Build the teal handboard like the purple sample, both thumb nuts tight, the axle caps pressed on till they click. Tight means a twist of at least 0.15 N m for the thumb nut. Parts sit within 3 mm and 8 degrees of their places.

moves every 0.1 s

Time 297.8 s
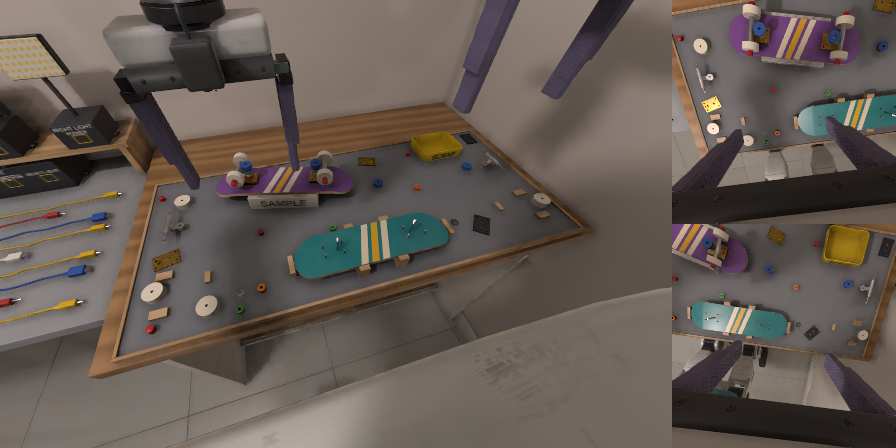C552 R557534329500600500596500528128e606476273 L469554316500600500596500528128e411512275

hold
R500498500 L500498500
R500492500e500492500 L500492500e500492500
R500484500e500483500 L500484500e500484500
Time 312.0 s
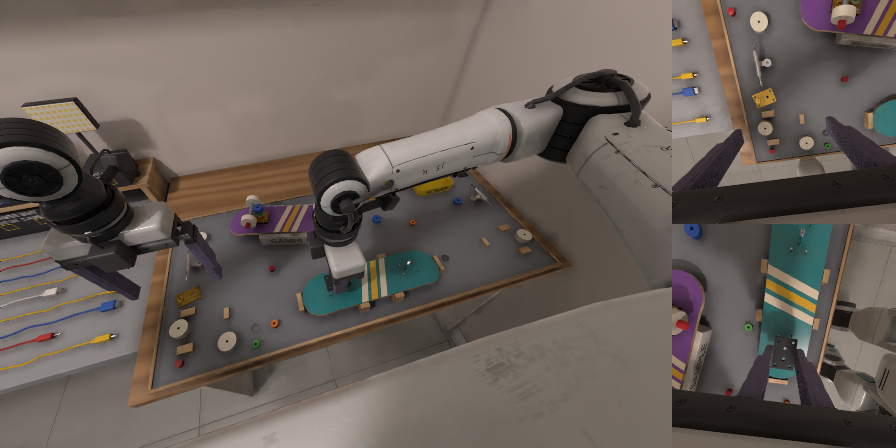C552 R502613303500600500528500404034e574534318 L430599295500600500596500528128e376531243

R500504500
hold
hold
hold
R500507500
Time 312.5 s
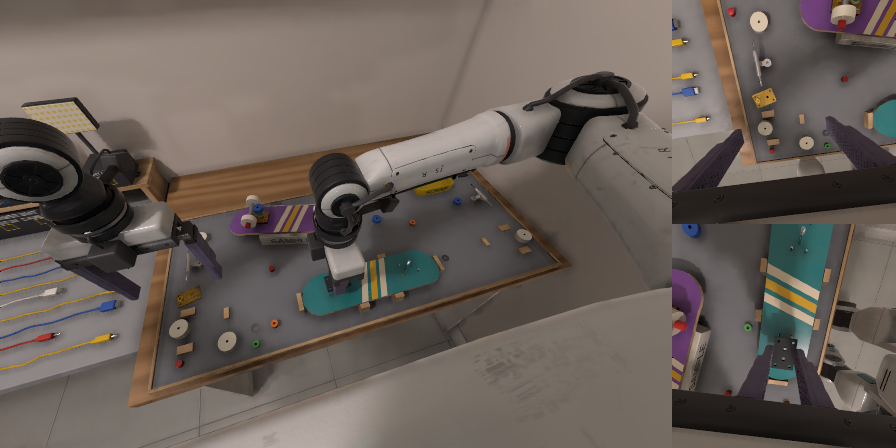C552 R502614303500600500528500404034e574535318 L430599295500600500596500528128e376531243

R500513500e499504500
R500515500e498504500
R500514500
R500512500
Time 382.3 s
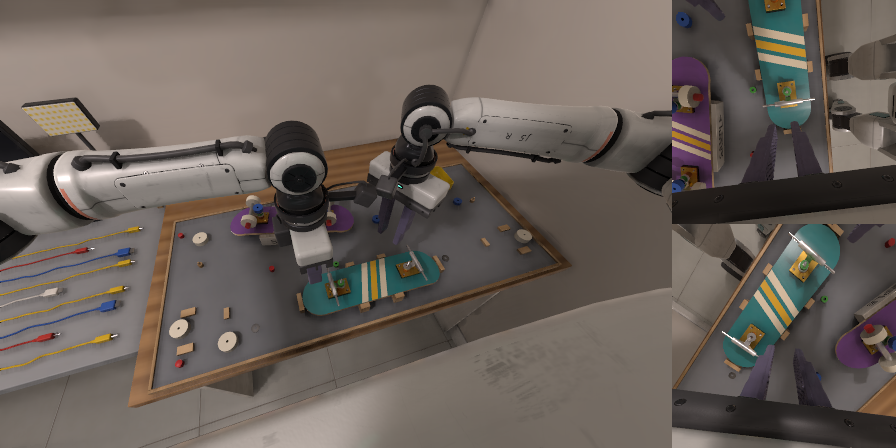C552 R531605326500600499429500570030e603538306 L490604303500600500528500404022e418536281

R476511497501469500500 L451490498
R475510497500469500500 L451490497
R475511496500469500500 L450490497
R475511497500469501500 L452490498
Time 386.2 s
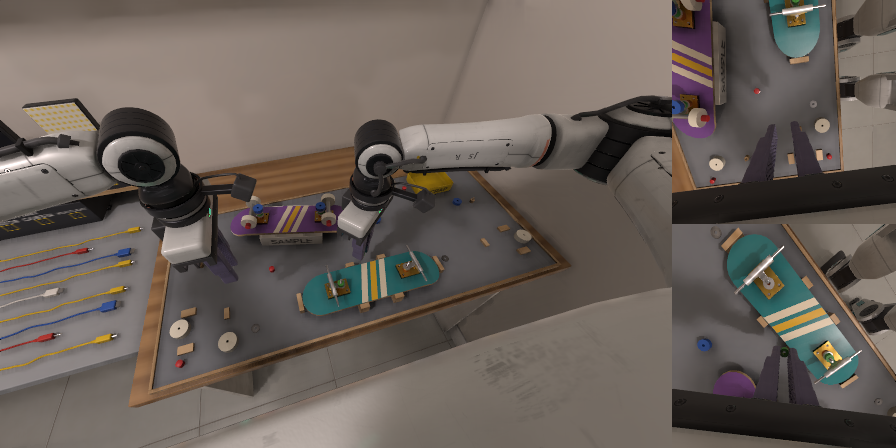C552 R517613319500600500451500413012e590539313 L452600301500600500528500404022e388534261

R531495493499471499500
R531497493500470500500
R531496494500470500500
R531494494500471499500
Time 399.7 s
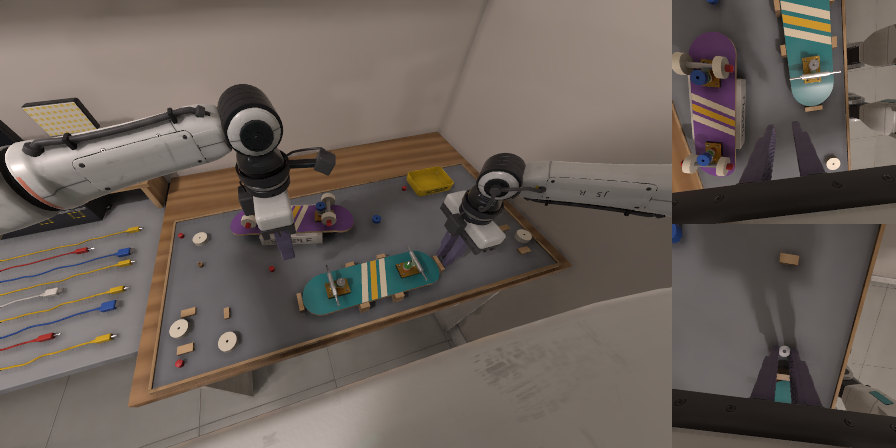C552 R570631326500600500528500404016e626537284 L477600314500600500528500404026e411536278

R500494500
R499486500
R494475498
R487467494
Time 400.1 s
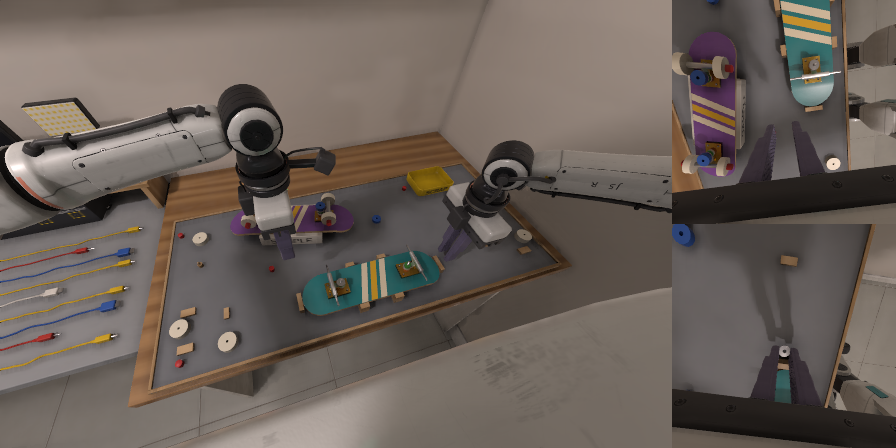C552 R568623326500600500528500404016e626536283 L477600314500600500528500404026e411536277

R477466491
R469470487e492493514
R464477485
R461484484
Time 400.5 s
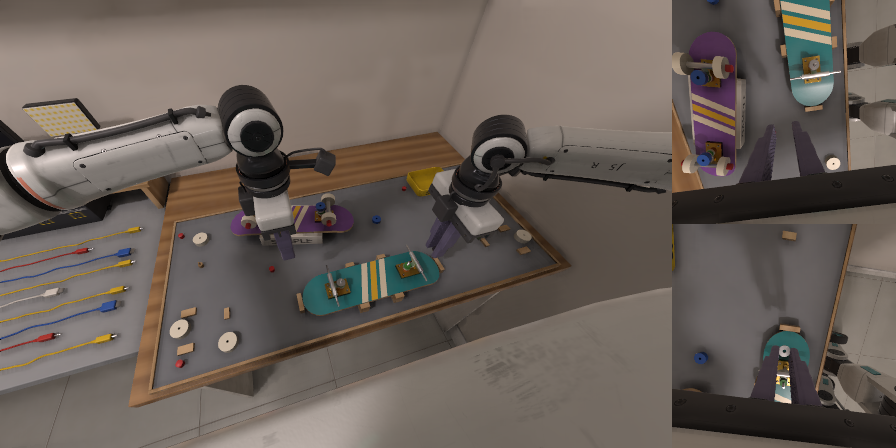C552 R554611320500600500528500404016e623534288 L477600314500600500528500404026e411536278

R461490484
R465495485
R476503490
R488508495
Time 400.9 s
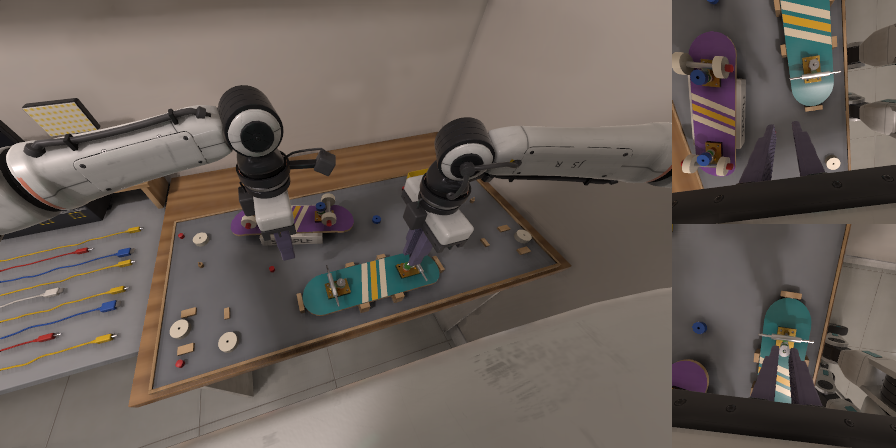C552 R541610314501600500528500404016e614535298 L477600314500600500528500404026e411536277

R496506498
hold
R500501500
L500500500
hold
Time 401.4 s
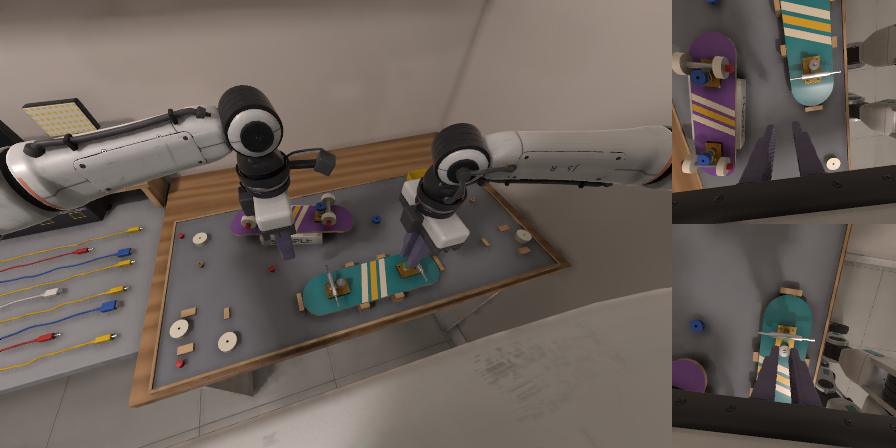C552 R540611314500600500528500404016e613536298 L477600314500600500528500404026e411536277

hold
R500502500
R500505499
R500508499
R499508500
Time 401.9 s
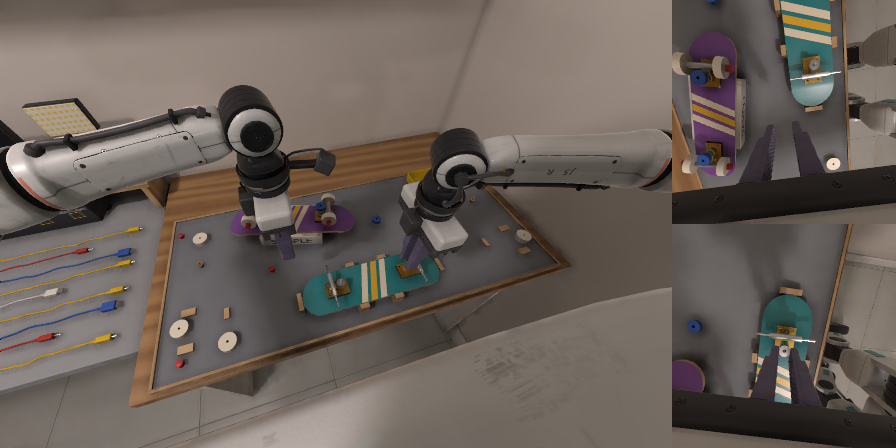C552 R541613314500600500528500404016e613537298 L477600314500600500528500404026e411536277

R499505500
hold
hold
hold
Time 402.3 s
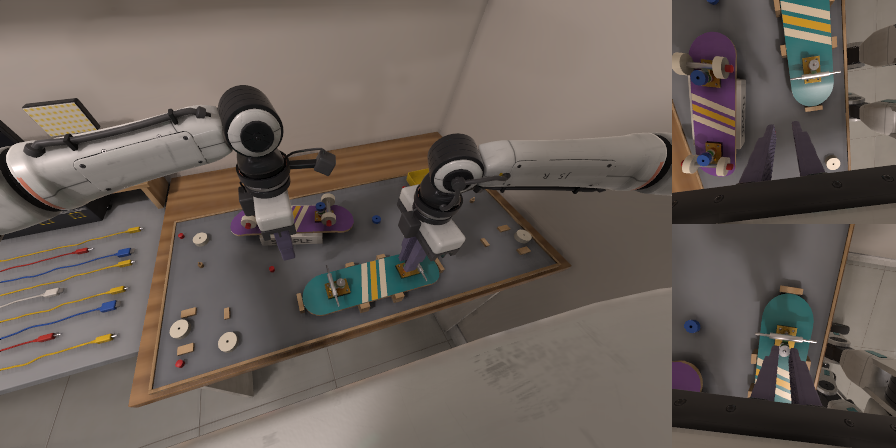C552 R540615314500600500528500404016e613537299 L477600314500600500528500404026e411536277

R500503500
R500505500
R500505500
R500504501
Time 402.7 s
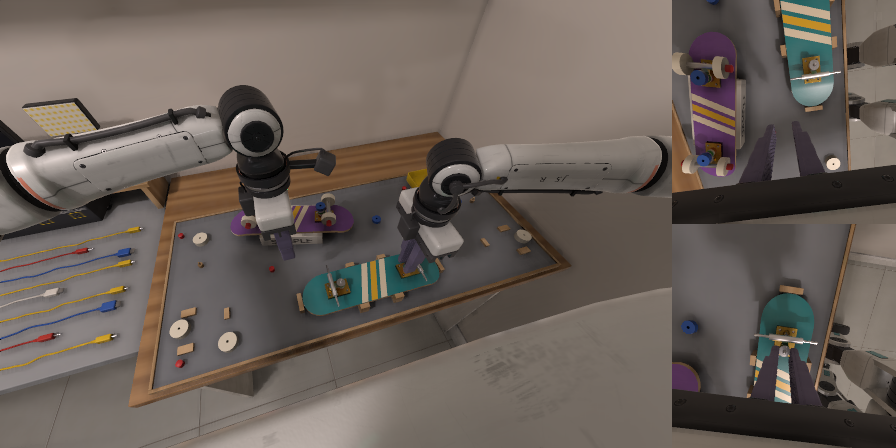C552 R540617314500600500528500404016e613538299 L477600314500600500528500404026e411536277

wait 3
R500501500500500500515
R500501500500500500510
hold
hold
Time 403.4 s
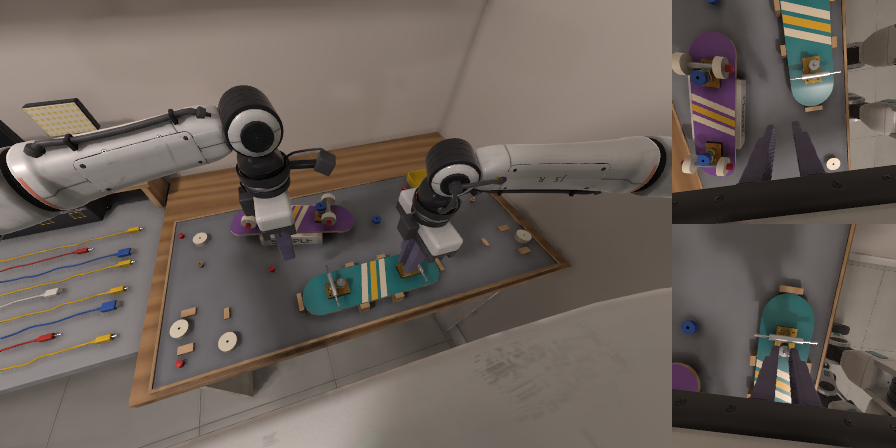C552 R540617314500600500528500404016e613538299 L477600314500600500528500404026e411536277

hold
hold
R500494500
R500482500
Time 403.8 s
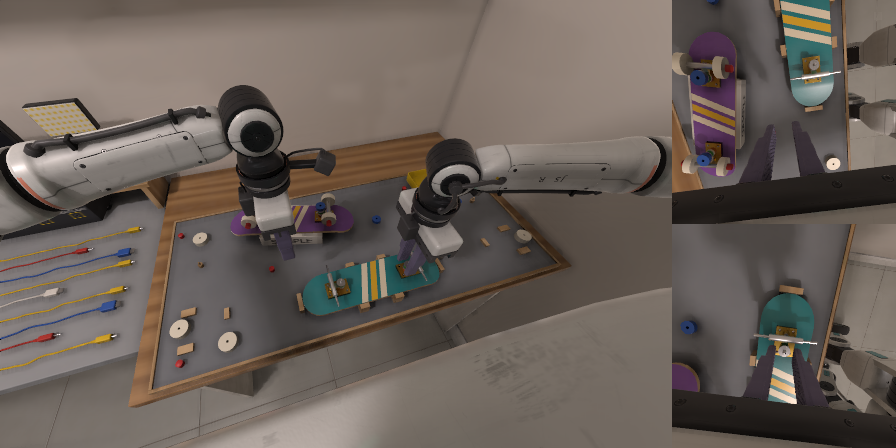C552 R540616314500600500528500404026e613538299 L477600314500600500528500404026e411536277

R506479507500498500515
R517485519500495500500
R526494530500493500500
R531502536500491500500e511493489
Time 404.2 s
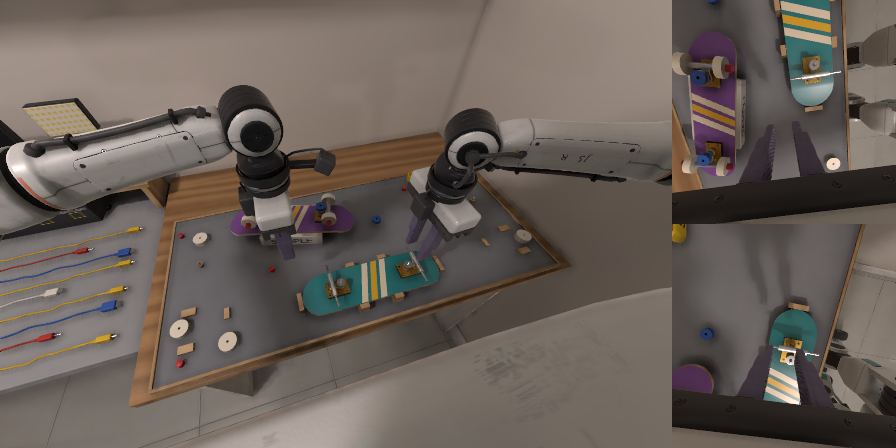C552 R547609322500600500534500406041e617535295 L477600314500600500528500404026e411536277

R533506538500490500500e508497491
R534506539500490500500e506500493
R534507539501490500500
R534507539501490499500
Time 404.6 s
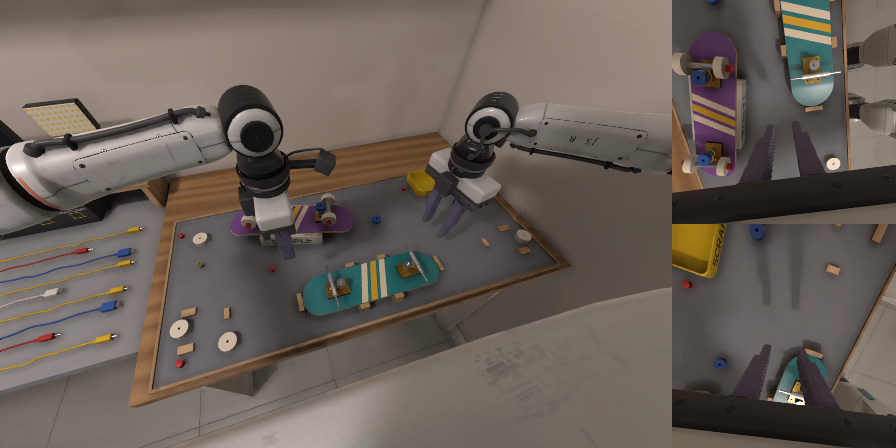C552 R562612339499600499548500412041e620534292 L477600314500600500528500404026e411536277

R534507539501490499500
R533506539501490500500
R533506539501490500500
R533507539501490499500
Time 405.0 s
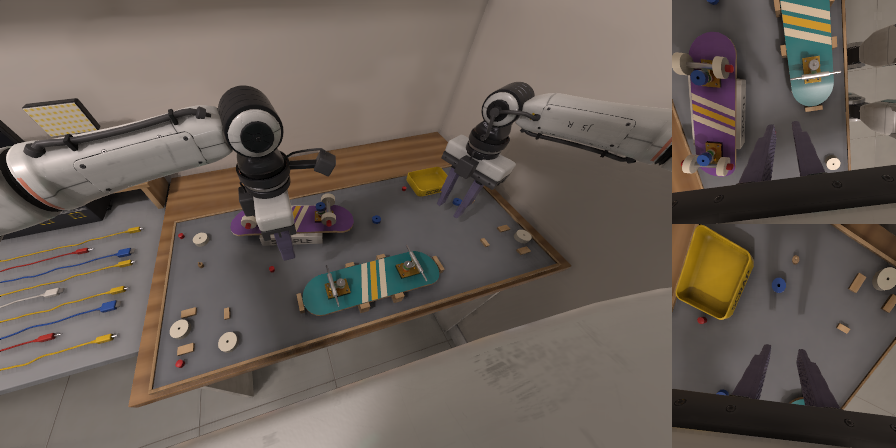C552 R577615356499600499561500421041e618535294 L477600314500600500528500404026e411536277

R533507539501490499500
R532507538501490499500
R525509529501492499500
R514513517
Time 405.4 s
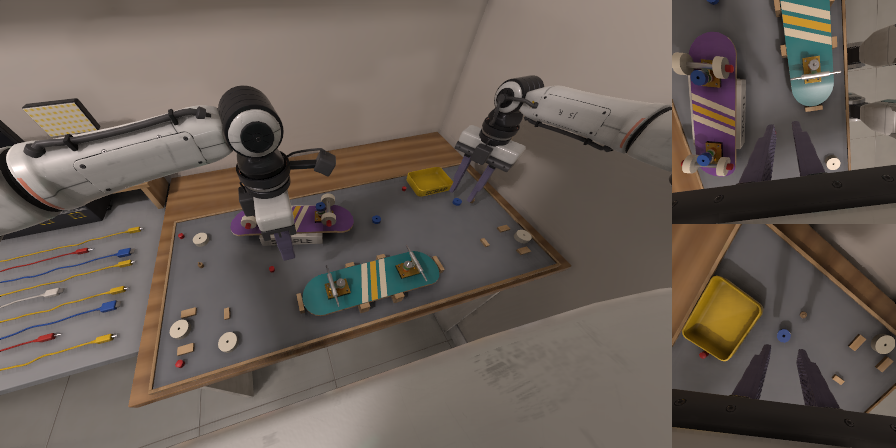C552 R590618371500600499571500430041e611538301 L477600313500600500528500404026e411536277

R505512508501498499500
hold
R500501501
R500500500
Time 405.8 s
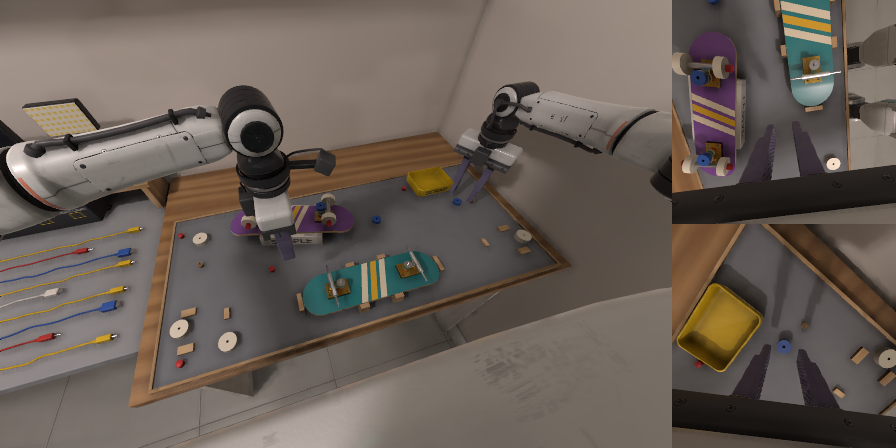C552 R592621373500600500573500431041e609539302 L477600314500600500528500404026e411536277

hold
R500506500
R501517502
R501521502
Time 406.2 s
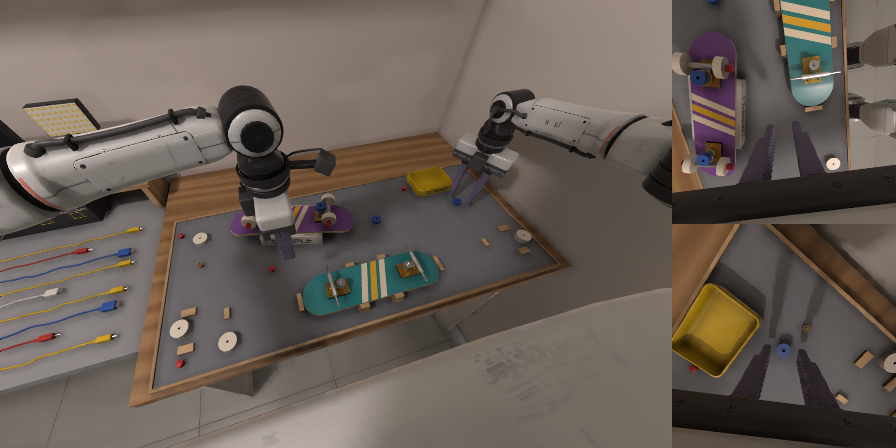C552 R592626374500600500572499431041e608540303 L477600314500600500528500404026e411536277

R500516501
R500509500
R500503500
hold
R500500500500500500473
hold
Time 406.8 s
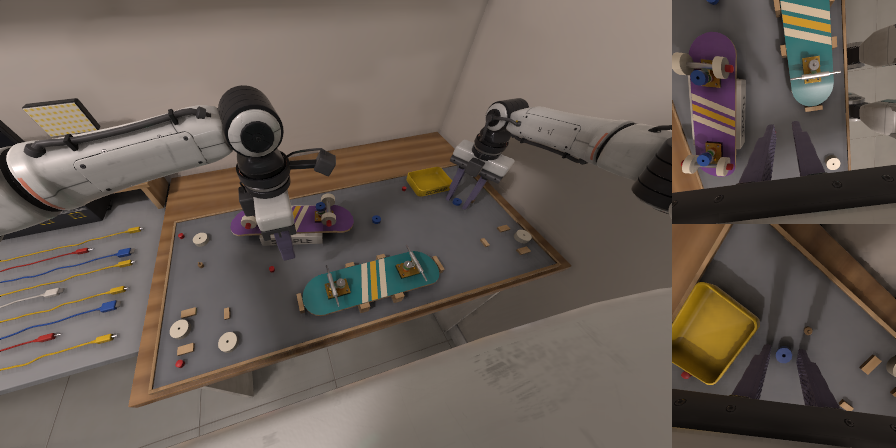C552 R592630374500600500572500431041e607542303 L477600314500600500528500404026e411536277

hold
hold
hold
hold
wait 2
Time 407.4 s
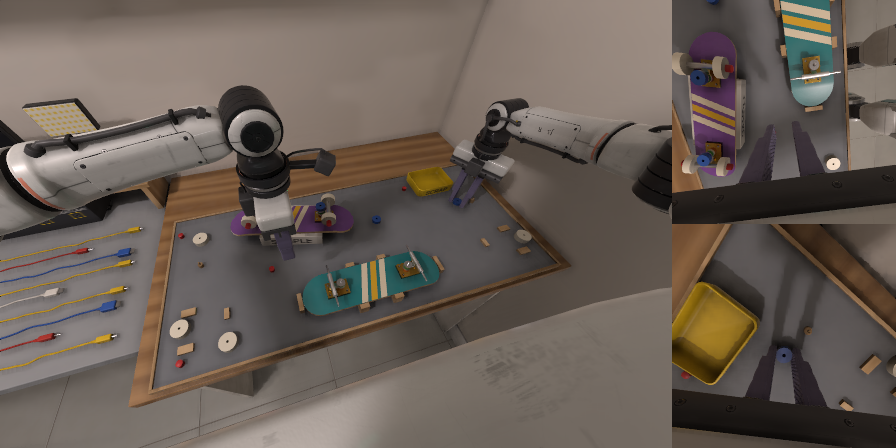C552 R592630374500600500572500431023e607542303 L477600314500600500528500404026e411536277

R500493500
R498486499500499500500
R490481489500491501500e512487492
R480480477500482501500
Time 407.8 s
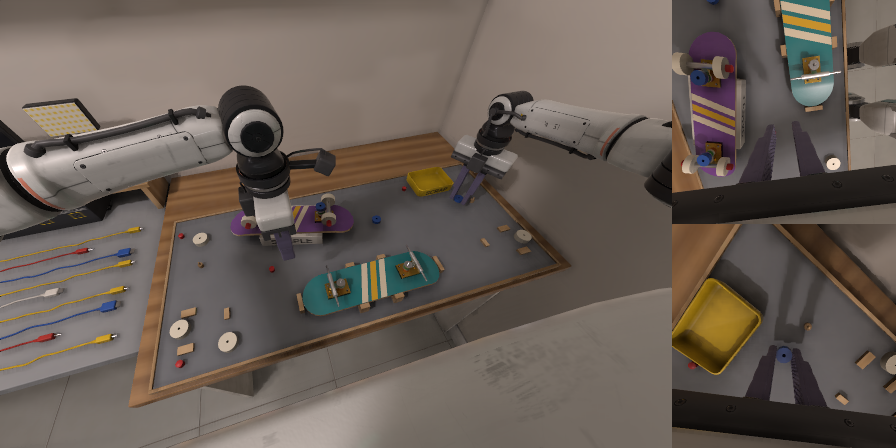C552 R590624372500600500576500435023e610539301 L477600313500600500528500404026e411536277

R473483467500476500500
R468487462499472500500
R466489460499470500500
R466489460499470500500
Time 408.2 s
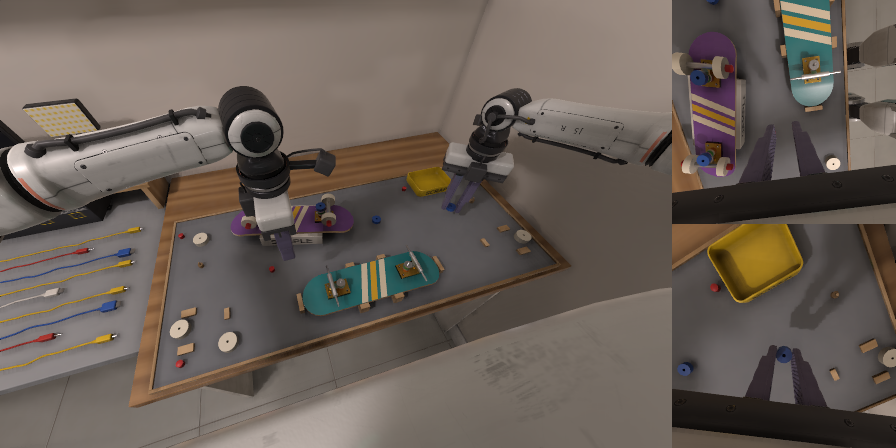C552 R577618356500600501596500471023e618536294 L477600314500600500528500404026e411536277

R467489460499470500500
R466489460499470500500
R466489461499470500500
R466489461498470500500
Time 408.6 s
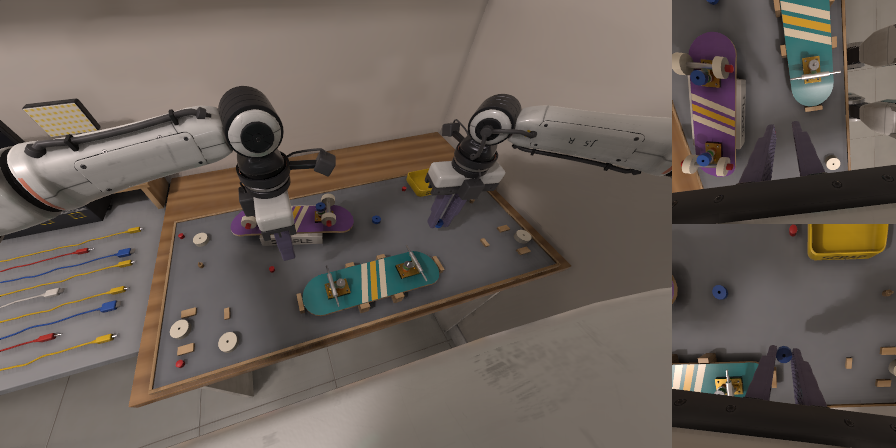C552 R562613339501600501599499517023e620535292 L477600314500600500528500404026e411536277

R466489461498470501500
R466489461499470500500e494496508
R467490462500471500500e491494511
R470492465499474500500
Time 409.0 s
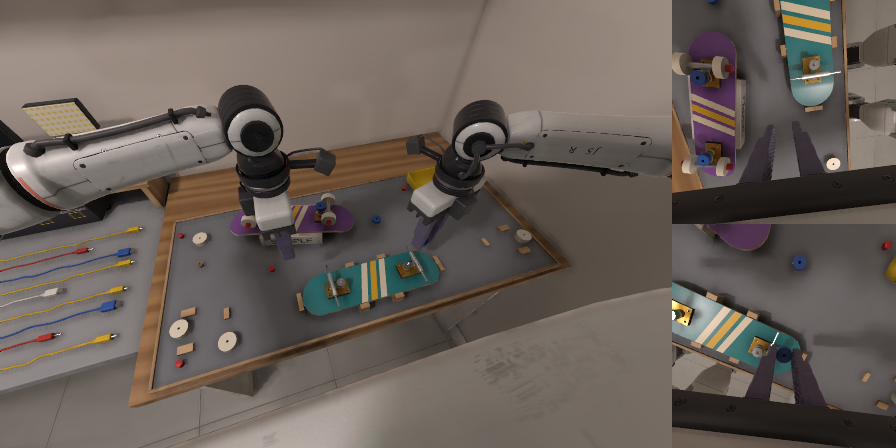C552 R549608324500600501584499554023e617533295 L477600314500600500528500404026e411536277

R480500475499482500500
R490508487499491501500
R496508495499497501500
hold
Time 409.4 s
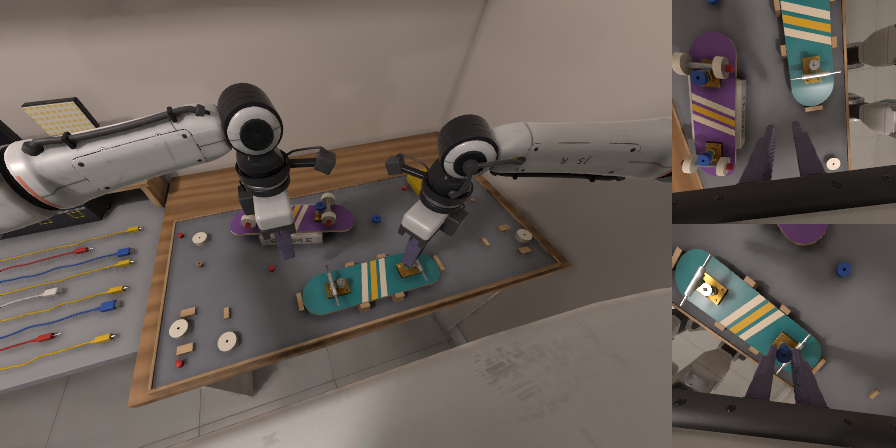C552 R541609314500600500569500572023e614533298 L477599314500600500528500404026e411536277

R500500500500500500500
R500500500
hold
R500503500
R501506500
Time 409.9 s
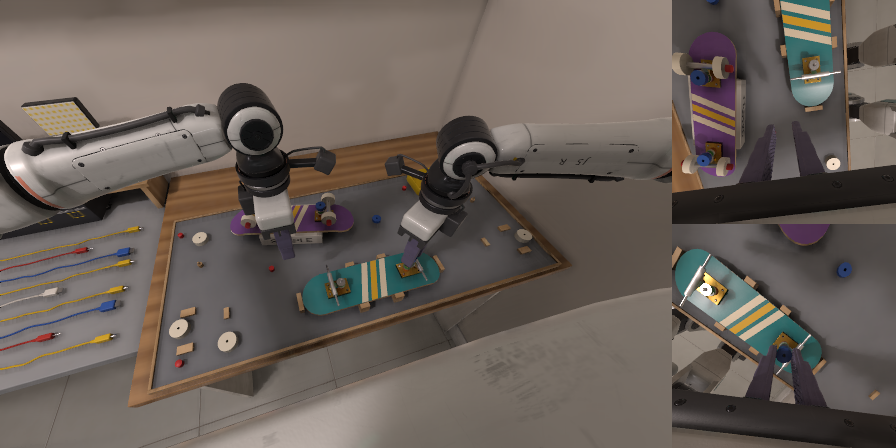C552 R541609314500600500569500572023e614533298 L477599314500600500528500404026e411536277

R501507500
R500507500
R500505500
hold
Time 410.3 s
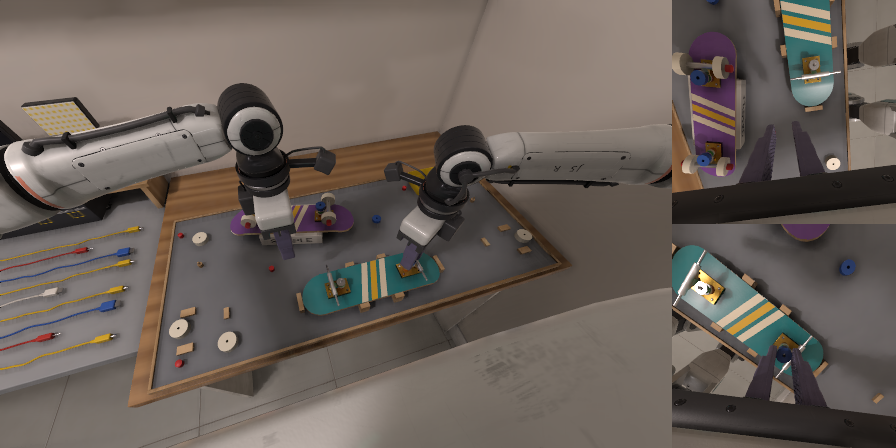C552 R542612314500600500569500572023e614534298 L477599314500600500528500404026e411536277

hold
hold
R500502500
R500503500500504500500
R500502500500523500500
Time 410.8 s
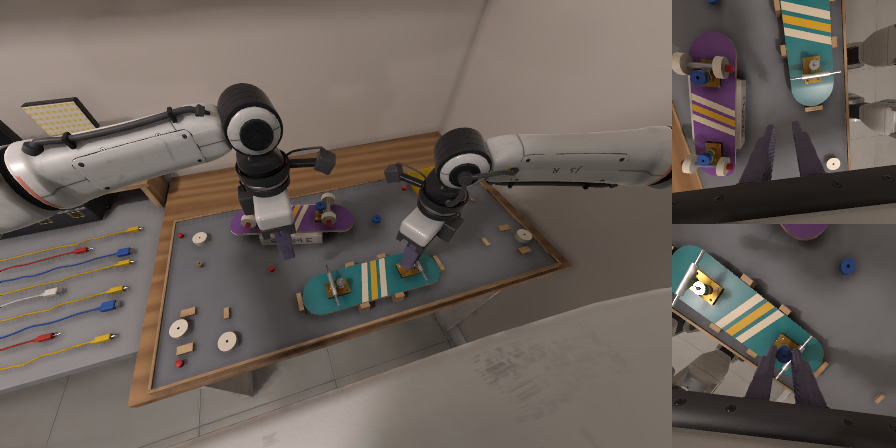C552 R542613314500600500571500571023e614535298 L477599314500600500528500404026e411536277

R500501500500544500500
R500501500500553500500
R500501500500554500500
R500501500500554500500e500501500
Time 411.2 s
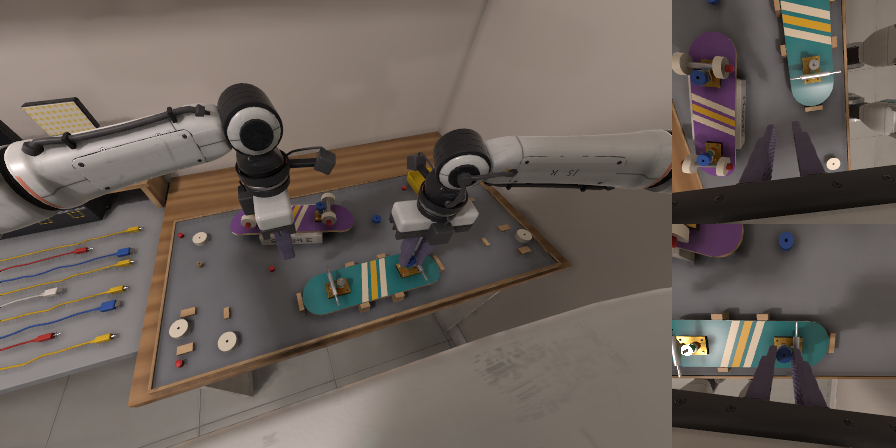C552 R542613314500600500600500504023e614536298 L477599314500600500528500404026e411536277

R500501500500554500500
R500501500500554500500
R500501500500554500500
R500501500500555501500e501499499
